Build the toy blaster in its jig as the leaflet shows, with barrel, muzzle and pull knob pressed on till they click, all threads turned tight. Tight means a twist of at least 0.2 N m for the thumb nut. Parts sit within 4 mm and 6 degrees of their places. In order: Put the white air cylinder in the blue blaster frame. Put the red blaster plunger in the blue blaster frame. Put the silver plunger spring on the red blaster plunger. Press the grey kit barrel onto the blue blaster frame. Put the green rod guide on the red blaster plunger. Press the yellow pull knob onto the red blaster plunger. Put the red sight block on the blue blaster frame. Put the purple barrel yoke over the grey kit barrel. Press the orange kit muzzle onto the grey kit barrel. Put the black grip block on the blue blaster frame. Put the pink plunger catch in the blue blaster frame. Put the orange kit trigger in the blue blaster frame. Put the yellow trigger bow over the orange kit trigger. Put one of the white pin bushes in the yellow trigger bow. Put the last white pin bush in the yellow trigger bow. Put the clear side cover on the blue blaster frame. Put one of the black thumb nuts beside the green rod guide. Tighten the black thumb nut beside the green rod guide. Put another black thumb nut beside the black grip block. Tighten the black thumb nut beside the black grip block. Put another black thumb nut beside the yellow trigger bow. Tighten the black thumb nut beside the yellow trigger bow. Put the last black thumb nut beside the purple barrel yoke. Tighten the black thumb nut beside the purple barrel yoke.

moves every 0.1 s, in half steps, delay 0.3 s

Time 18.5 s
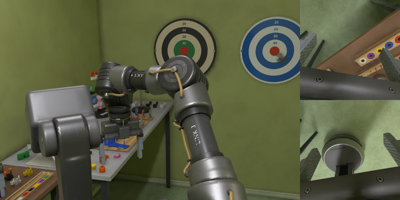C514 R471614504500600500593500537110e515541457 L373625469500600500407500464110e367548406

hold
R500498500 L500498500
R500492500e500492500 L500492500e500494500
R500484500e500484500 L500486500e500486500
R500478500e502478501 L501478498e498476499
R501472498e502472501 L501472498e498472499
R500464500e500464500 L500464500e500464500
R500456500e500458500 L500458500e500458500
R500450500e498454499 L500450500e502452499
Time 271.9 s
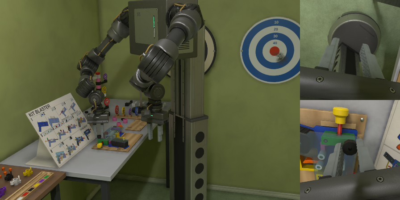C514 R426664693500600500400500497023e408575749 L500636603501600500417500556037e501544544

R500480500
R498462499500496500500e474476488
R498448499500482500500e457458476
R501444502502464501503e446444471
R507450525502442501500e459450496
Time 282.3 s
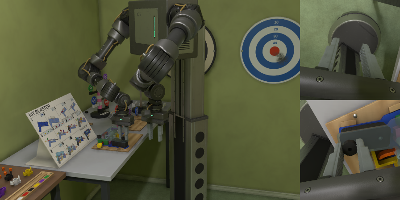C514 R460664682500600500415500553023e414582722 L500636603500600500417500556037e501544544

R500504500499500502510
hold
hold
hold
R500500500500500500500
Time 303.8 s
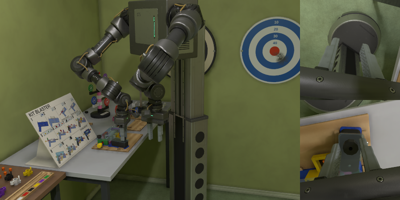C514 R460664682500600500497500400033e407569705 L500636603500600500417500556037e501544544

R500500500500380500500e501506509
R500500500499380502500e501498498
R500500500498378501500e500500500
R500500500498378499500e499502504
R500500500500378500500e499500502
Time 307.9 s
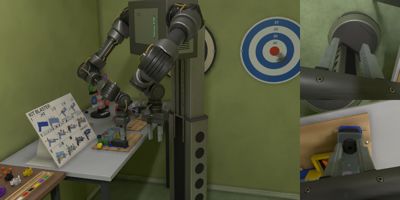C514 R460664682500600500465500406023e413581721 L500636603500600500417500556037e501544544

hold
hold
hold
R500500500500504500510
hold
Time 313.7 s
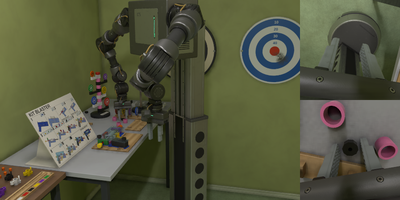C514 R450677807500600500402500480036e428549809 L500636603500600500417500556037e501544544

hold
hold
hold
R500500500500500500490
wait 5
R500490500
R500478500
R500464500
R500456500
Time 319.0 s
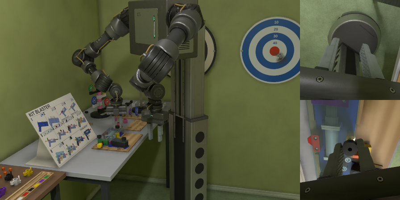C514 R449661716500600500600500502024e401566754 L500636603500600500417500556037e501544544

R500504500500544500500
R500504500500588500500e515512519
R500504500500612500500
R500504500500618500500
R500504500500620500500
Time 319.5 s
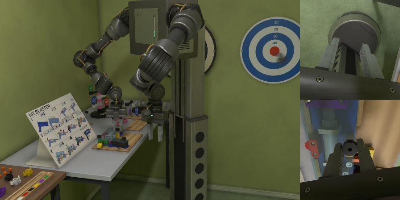C514 R449664716500600500600500491024e402568756 L500636603500600500417500556037e501544544

R499504502500620500500
R499506502500618500500e522512523
R499506502500616500500
R499506502500616500500
R499506502500616500500
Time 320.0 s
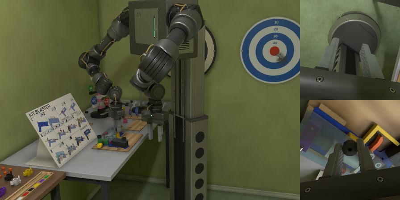C514 R449664716500600500545500411024e408572763 L500636603500600500417500556037e501544544

R499506502500618500500
R499506502500618500500
R499506502500618500500e524512516
R499506502502618501500
R499506502502618501500
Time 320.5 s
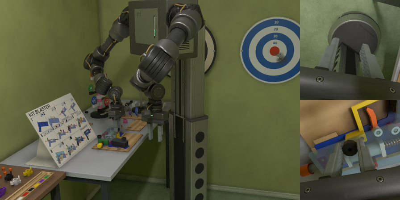C514 R449664716500600500448500415024e414575769 L500636603500600500417500556037e501544544

R499506502500620500500
R501506502500618500500
R501506502500618500500
R501506502500618500500e529512513
R501506502500618500500
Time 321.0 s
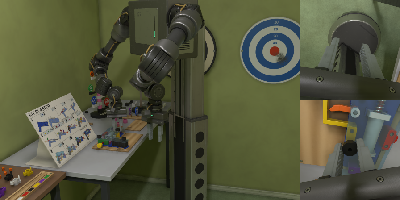C514 R449664716500600500401500512024e423579774 L500636603500600500417500556037e501544544

R501506502500618500500
R501506502500612500500
R501506502500572500500
R501506502500530500500
hold
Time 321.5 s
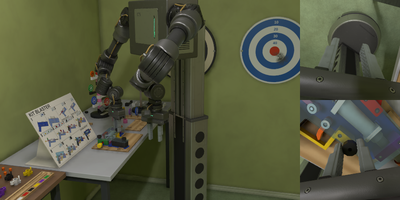C514 R449664716500600500458500591024e430582777 L500636603500600500417500556037e501544544

hold
R501506502500500500510
R501506502500500500509
hold
hold
R498498499500492500500
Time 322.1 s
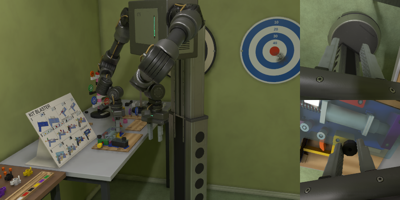C514 R449664716500600500479500598024e432583778 L500636603500600500417500556037e501544544

R501498498500454500500
R501498498500410500500e469488486
R501498498500384500500
R498498499500378500500
R500500500501378498500
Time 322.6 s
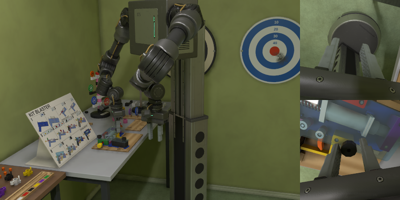C514 R449665716500600500459500591033e429582777 L500636603500600500417500556037e501544544

R500500500501380498500
R500498500500378500500e466484481
R500498500500378500500
R500498500500378500500
R502500501501380498500
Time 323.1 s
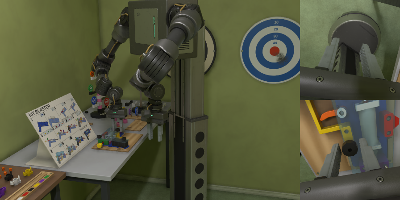C514 R449665716500600500400500508033e421578773 L500636603500600500417500556037e501544544

R502500501501380498500
R500500500500380500500e471486479
R500498500498378499500
R500498500500378500500
R500500500500380500500
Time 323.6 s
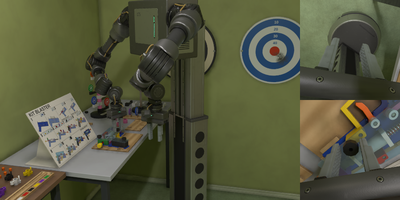C514 R449664717501600501445501417033e414575768 L500636603500600500417500556037e501544544

R500500500500378500500
R500498500501378498500
R500498500501380498500e471484470
R500498500498380499500
R500500500498378499500
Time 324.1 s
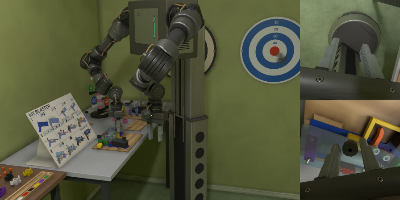C514 R449664717500600501538501407033e409572763 L500636603500600500417500556037e501544544

R500500500500378500500
R500500500500386500483e478484464
R500498500501428498500
hold
R502500501500494500500
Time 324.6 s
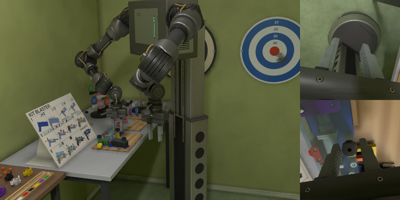C514 R449664716500600500600500499033e402568755 L500636603500600500417500556037e501544544

R502500501500508500500
R502500501500548500500
R502500501500594500490
R500500500500618500500
R500500500500622500500
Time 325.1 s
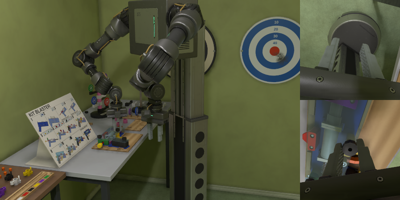C514 R449664716500600500599500516024e402568754 L500636603500600500417500556037e501544544

R500500500500622500500
R500500500500624500500e520514523
R500500500502622501500
R500500500502624501500
R500500500500624500500
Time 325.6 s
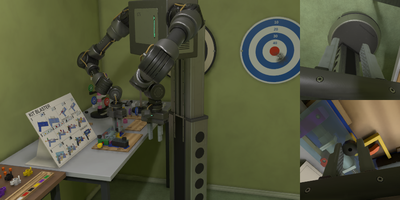C514 R449664716500600500564500424024e408571762 L500636603500600500417500556037e501544544

R499500502501622502500
R499500502502622501500
R500500500502624501500e523510515
R501500502502622501500
R501500502502622501500
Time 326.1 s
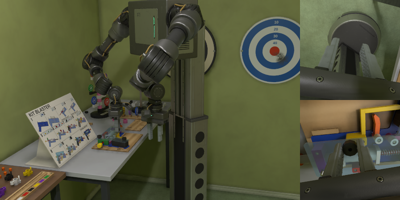C514 R449664716500600500462500407024e414575768 L500636603500600500417500556037e501544544

R501500502500624500500
R501500502500624500500e523512513
R501500502502622501500
R503500503502624501500
R503500503500624500500
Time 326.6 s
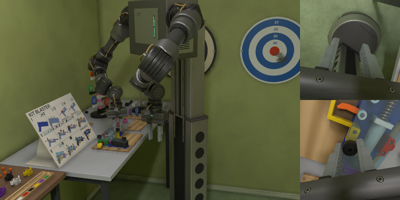C514 R449664716500600500400500490024e421578773 L500636603500600500417500556037e501544544

R504500501500622500500
R504500501500622500500e528512511
R504500501500614500510
R504500501500576500509
R502500501500534500500
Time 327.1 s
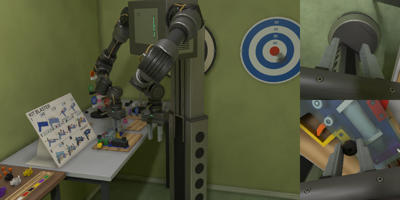C514 R449664716500600500445500584024e428582776 L500636603500600500417500556037e501544544

hold
hold
hold
hold
hold
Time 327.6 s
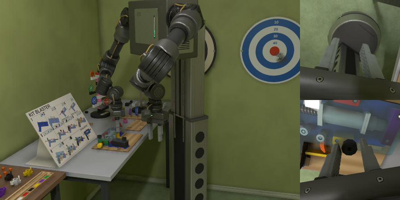C514 R449664717500600500488500599033e431583777 L500636603500600500417500556037e501544544

R502500501500452500500
R500498500500404500500
R498498499500378500500
R498498499500376500500
R500500500500376500500e463484483
R500500500500376500500
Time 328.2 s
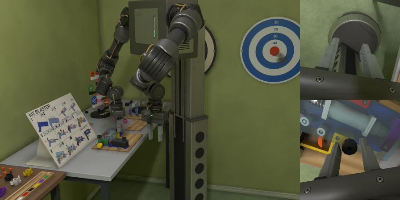C514 R449664716500600500458500591033e429582776 L500636603500600500417500556037e501544544

R500500500500378500500
R500498500501376498500
R500498500500378500500
R500500500500378500500
R500500500500376500500e471486479
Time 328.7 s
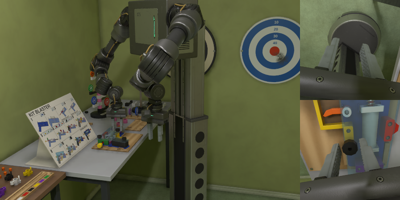C514 R449664716500600500400500504033e421578773 L500636603500600500417500556037e501544544

R501500498500378500500
R501498498500376500500
R502498501500376500500
R500498500500376500500e472484475
R499500502500376500500
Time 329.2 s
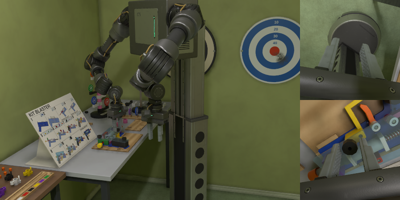C514 R449664716500600500459500409033e413574767 L500636603500600500417500556037e501544544

R500500500500378500500
R502500501501376498500
R500498500501376498500
R500498500500376500500e474484469
R500498500500378500500
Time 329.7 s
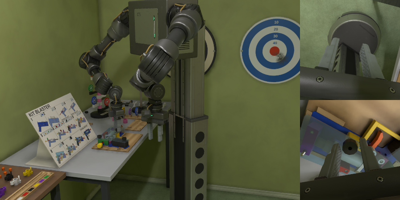C514 R449664716500600500562500422033e406571761 L500636603500600500417500556037e501544544

R500498500500386500484
R500500500500426500500
R500500500500470500500
hold
R500500500500508500500
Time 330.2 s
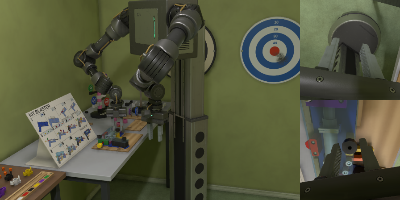C514 R449663716500600500599500515031e401568754 L500636603500600500417500556037e501544544

R500500500500550500500
R500500500500594500500
R500500500500618500490
R499500502500622500500e519510527
R502500501500624500500
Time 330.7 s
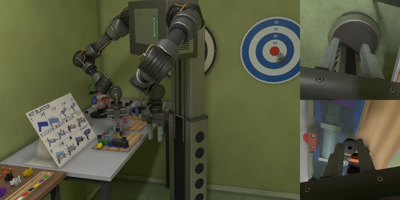C514 R449663716500600500600500508023e402568755 L500636603500600500417500556037e501544544

R502500501500624500500
R502500501500624500500
R500500500500622500500
R500500500500624500500e521512519
R500500500500624500500
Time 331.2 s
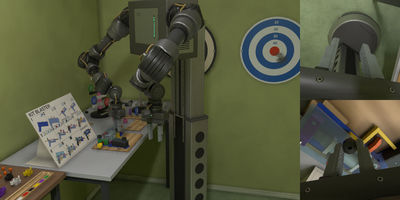C514 R449663716500600500546500411023e409572764 L500636603500600500417500556037e501544544

R500500500500624500500
R500500500500622500500
R502500501500622500500
R502500501500624500500e526512512
R500500500502624501500
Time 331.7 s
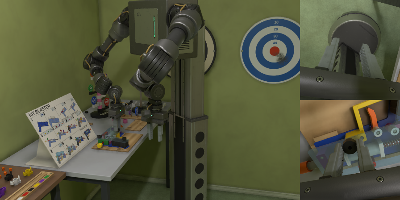C514 R449663716500600500442500418023e415575769 L500636603500600500417500556037e501544544

R501500498502622501500
R501500498500622500500
R500502500500622500500
R500500500500622500500e526512512
R500500500500624500500
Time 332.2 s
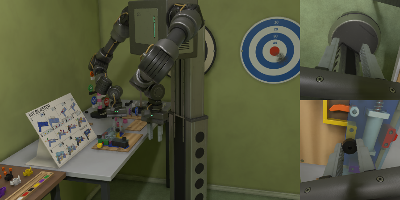C514 R449663716500600500401500513023e422579773 L500636603500600500417500556037e501544544

R500502500500626500500
R500502500500616500510
R500500500500576500500
R500500500500534500500
R500500500
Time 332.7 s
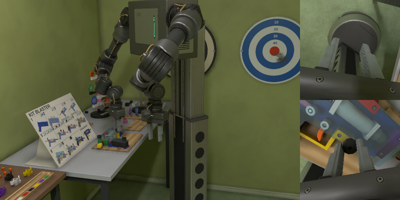C514 R449663716500600500455500590023e428582776 L500636603500600500417500556037e501544544

hold
hold
hold
hold
hold
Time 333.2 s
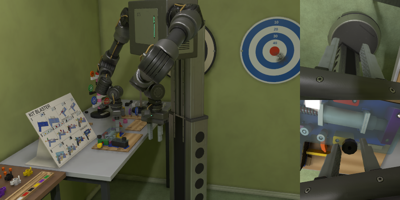C514 R449664716500600500489500599033e431583777 L500636603500600500417500556037e501544544

R500500500500452500500e480492492
R500500500500402500500
R498500499500376500500
R500500500500378500500
R499500502502376501500
R499500502502376501500
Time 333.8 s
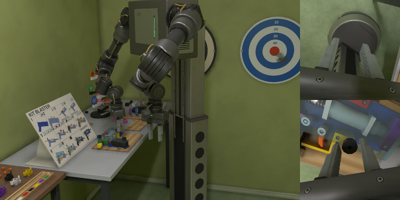C514 R449664716500600500458500591033e428581776 L500636603500600500417500556037e501544544

R500500500501376498500e466484481
R500500500501376498500
R498500499500378500500
R500500500500376500500
R500500500500376500500
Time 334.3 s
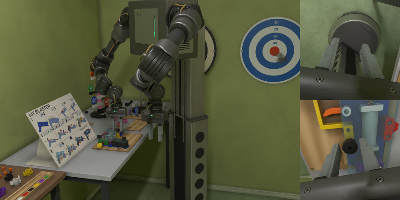C514 R449664716500600501400500495033e419578771 L500636603500600500417500556037e501544544

R501500498501378498500e471486479
R500500500501378498500
R500500500500378500500
R502500501500376500500
R502498501500376500500e472484475
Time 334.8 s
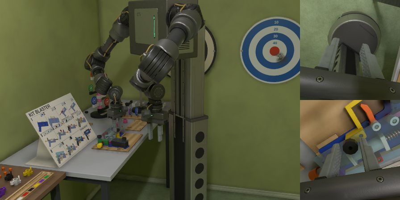C514 R449664716500600501450500414033e414575767 L500636603500600500417500556037e501544544

R500498500501378498500
R500500500501378498500
R501500498501378498500
R500500500500374500500
R500500500500376500500e476484470
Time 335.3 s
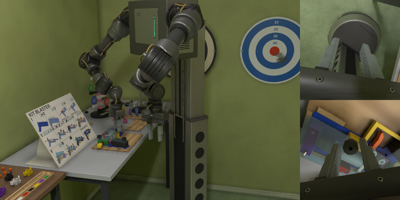C514 R449663716500600501553501415033e407571761 L500636603500600500417500556037e501544544

R500500500500386500483
R500500500501424498500
R500500500501470498500
hold
R500500500500508500500
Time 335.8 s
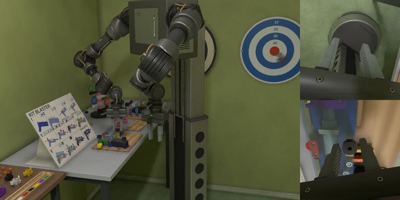C514 R449664716499600500599501513032e401567753 L500636603500600500417500556037e501544544

R500500500500548500500
R500500500500594500500
R500500500499620502490
R500500500499622502500e520514529
R500500500499622502500
